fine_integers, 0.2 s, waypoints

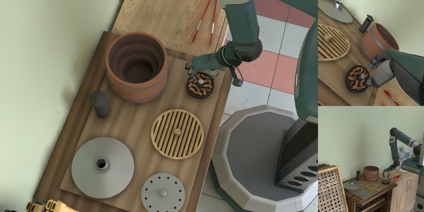R 404 37 93, 1 0 -100, 100 6 1, 34, tips 15 22 124, 21 71 125, 4 72 125. Camera 370 659 1331, 10 -36 -93, -96 -28 0
40399,3707,9291,21484,22877,62,3446,1459,2205,12406,2082,7135,12515,413,7166,12529

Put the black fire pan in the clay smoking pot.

40364,3720,6307,21484,22913,65,2501,1558,2698,12406,2082,6739,12514,414,6672,12527
